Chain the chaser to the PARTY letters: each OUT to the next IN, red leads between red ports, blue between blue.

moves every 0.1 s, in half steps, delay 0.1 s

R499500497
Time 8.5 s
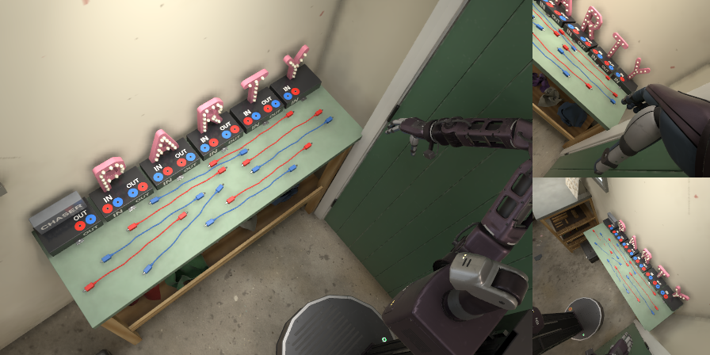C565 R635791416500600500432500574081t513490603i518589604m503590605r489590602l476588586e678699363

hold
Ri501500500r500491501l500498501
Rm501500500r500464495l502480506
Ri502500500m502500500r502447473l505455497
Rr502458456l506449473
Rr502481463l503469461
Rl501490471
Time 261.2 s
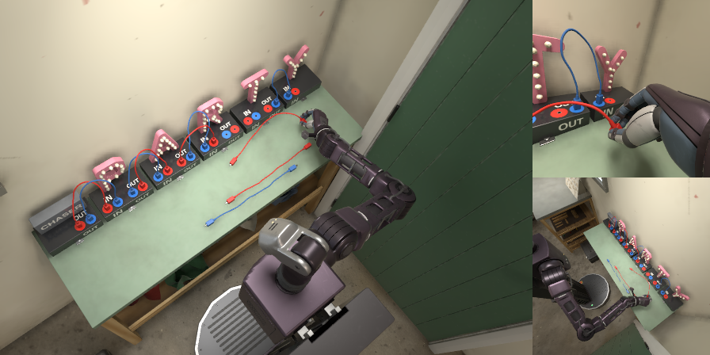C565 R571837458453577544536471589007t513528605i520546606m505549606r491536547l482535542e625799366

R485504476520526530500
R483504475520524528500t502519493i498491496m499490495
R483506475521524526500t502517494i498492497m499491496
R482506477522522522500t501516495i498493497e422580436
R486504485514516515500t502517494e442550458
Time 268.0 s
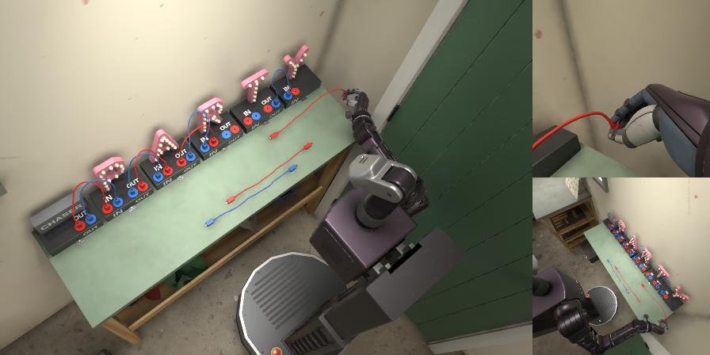C565 R612838488450553569563468571007t512527605i519546605m505548606r491536547l482535542e652824383

B500496500
B500497500
B500498500
Rt502517494i499492497
Ri499493497
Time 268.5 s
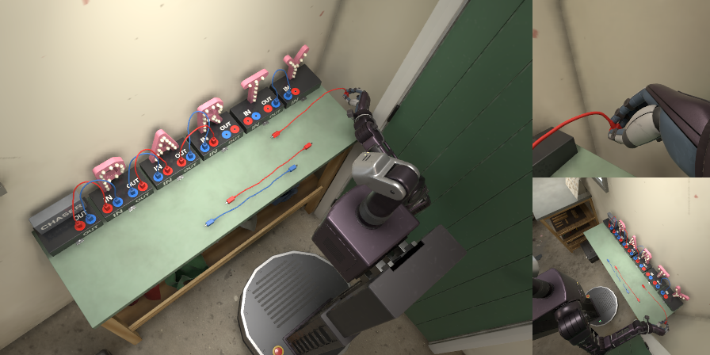C565 R613838489450553569563467571007t512527605i519546605m505548606r491536547l482535542e653824384

hold
hold
Rt501516495
hold
hold
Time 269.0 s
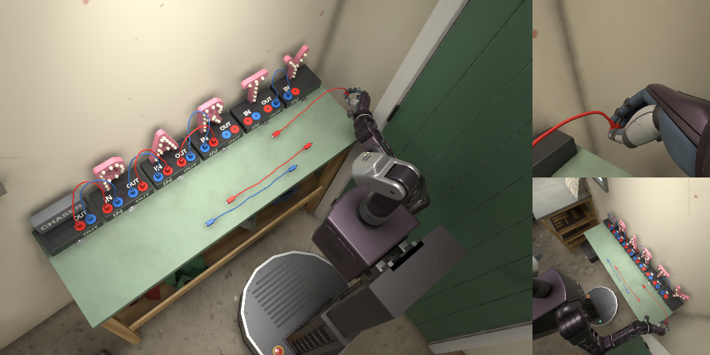C565 R613838489450553569563467570007t513527605i520546605m505549606r491536547l482535542e653824384

hold
hold
hold
hold
hold
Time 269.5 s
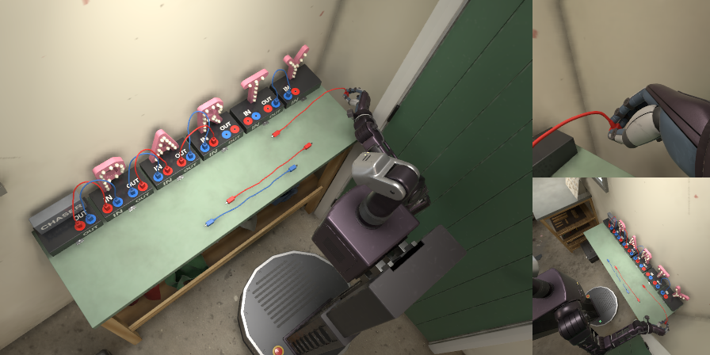C565 R613838489450553569563467570007t513527605i520546605m505549606r491536547l482535542e653824384

hold
hold
hold
hold
hold
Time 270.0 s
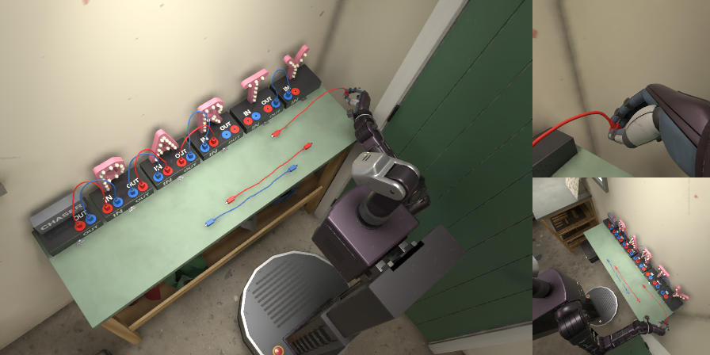C565 R613838489450553569563467570007t513527605i520546605m505549606r491536547l482535542e653824384

hold
hold
hold
hold
hold
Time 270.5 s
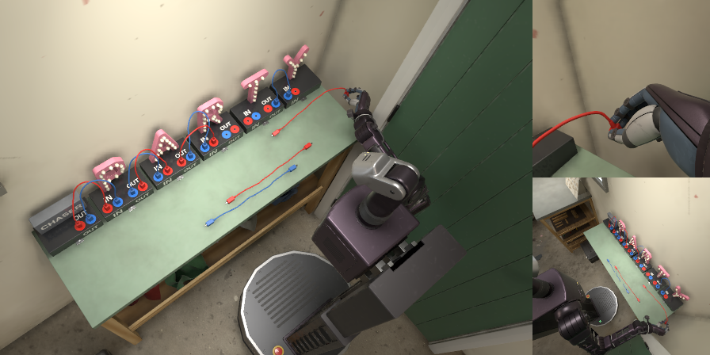C565 R613838489450553569563467570007t513527605i520546605m505549606r491536547l482535542e653824384

hold
hold
hold
hold
hold
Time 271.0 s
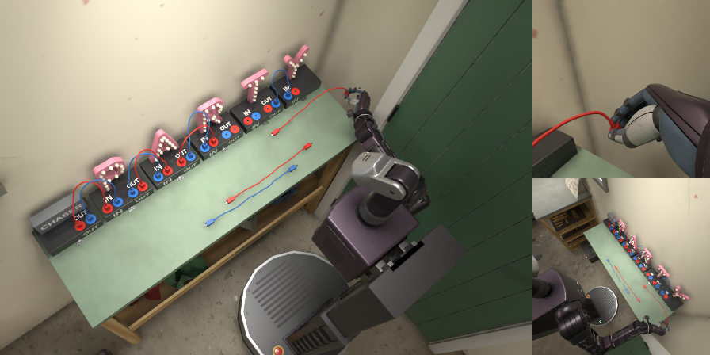C565 R614838489450553569563467570007t513527605i520546605m505549606r491536547l482535542e653824384

R480500498501500504500
R460500495501502511500
R435500491501506517500
R420498488502508520500
R401498486503508524500e403538489
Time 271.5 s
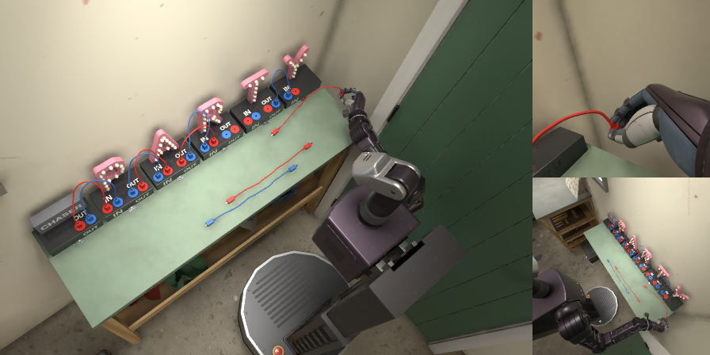C565 R605838489448548570567472569007t513527605i520546605m505549606r491536547l482535542e642830382

R391496485505508525500e394532490
R387496490503508522500e406518505
R387498499503508518500e426506526
R403500519504506514500e450494551
R421506535503504509500e452490556
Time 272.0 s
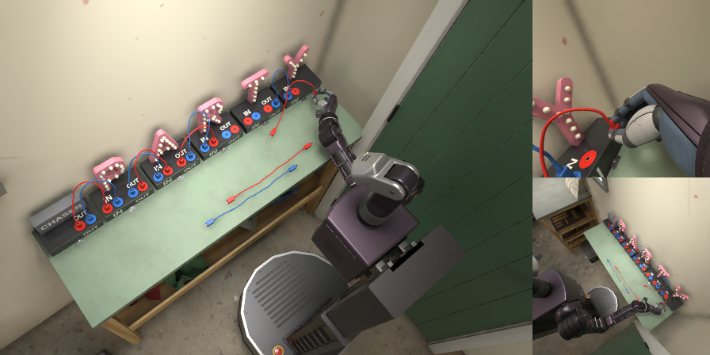C565 R579837487446537575576483563007t513527605i520546605m505549606r491536547l482535542e622834386

R446510543502502507500t502517494i498492497e455488548
R460510537t501516495i498493498e459488535
R479506520t502518494i498492497e477492520
Rt501516495i499492497e491496510
hold
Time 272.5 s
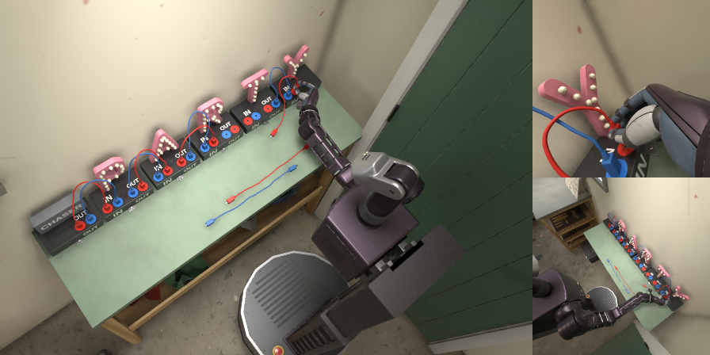C565 R568839496445534577577486562007t513527605i519546606m505549606r491536547l482535542e614832393

R501498498
hold
hold
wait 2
R501500498500502500500
hold
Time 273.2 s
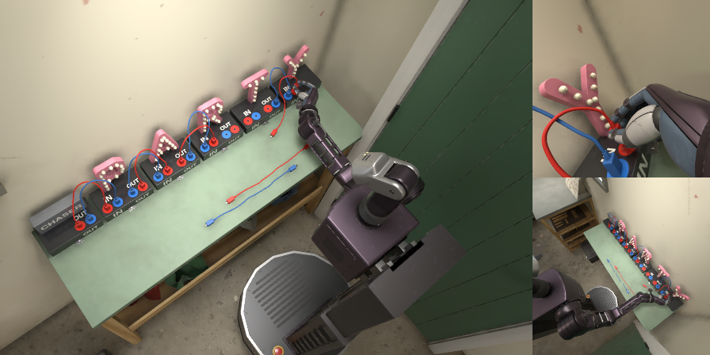C565 R569839495445534577578486562007t513527605i521545605m505548606r491536547l482535542e614832393

hold
R499498497
hold
R501500498496500501500
R503502499488500504500
R503504499485498506500
R501506498
